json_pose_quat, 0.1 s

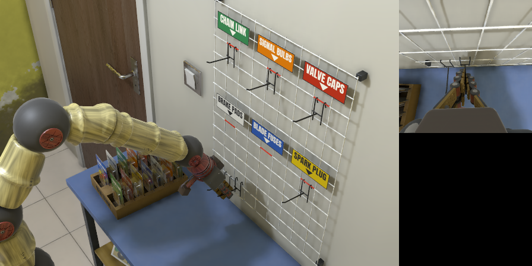R 618 125 123, 48 13 -87, 26 -97 0, 2. Base. Camera 133 -851 1249, 29 71 -64, 92 -39 -1
{"arm": {"position": [0.618, 0.125, 0.123], "rotation": [0.032, -0.958, -0.125, -0.257], "gripper": 0.002}, "base": [0.000, 0.000, 0.000]}

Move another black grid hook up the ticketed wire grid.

{"arm": {"position": [0.612, 0.123, 0.128], "rotation": [0.033, -0.957, -0.125, -0.258], "gripper": 0.000}}
